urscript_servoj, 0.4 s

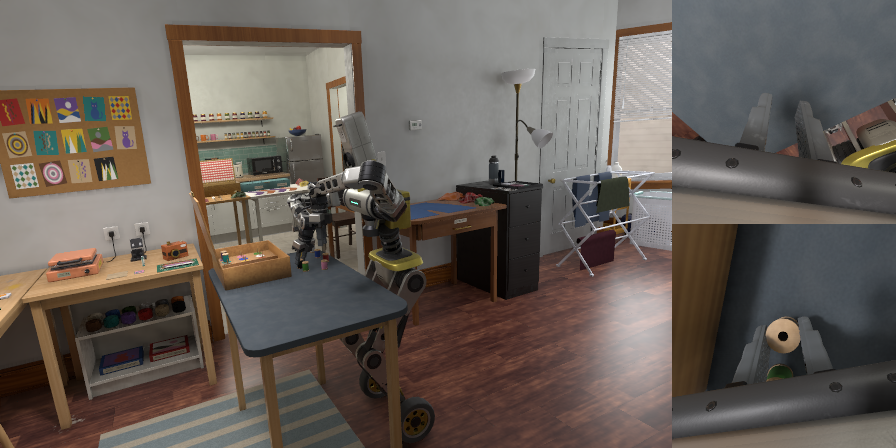R joints 80 49 -103 135 -121 99 -33, 326 -221 835, 19 -32 -93, -86 -50 0, 29. L joints 134 42 -118 126 119 -76 30, 326 144 1012, 0 0 -100, -68 -73 0, 26. Torso joints 369. Base. Camera 817 1611 1416, -35 -91 -21, -93 37 -7
servoj([1.4047, 0.8612, -1.7978, 2.3477, -2.1060, 1.7239, -0.5683]) # right
rq_move(187) # right
servoj([2.3443, 0.7351, -2.0520, 2.1981, 2.0726, -1.3274, 0.5179]) # left
rq_move(196) # left
set_torso([0.369])
set_base([0.000, 0.000, 0.0000])

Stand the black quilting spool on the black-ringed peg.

servoj([1.5016, 0.8825, -1.7011, 2.3914, -1.9480, 1.7989, -0.5928]) # right
rq_move(208) # right
set_base([0.000, 0.000, -0.0001])
